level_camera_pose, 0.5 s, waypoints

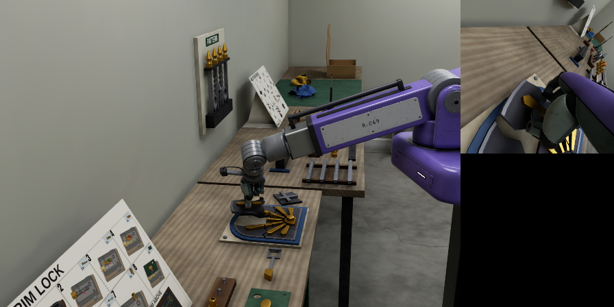R 30 657 1441, -1 100 -4, -1 4 100, 0, tips 18 35 105, 19 60 104, 7 32 70, -8 29 64, -17 31 56. Base. Camera 716, -1 32 95, 100 4 0
R507664610499600496499504600000t500500500i500500500m500500500r500500500l500500500 B500500500

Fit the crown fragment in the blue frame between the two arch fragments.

R511669608499600495527505596000t502517488i503486491r500500499l500500501
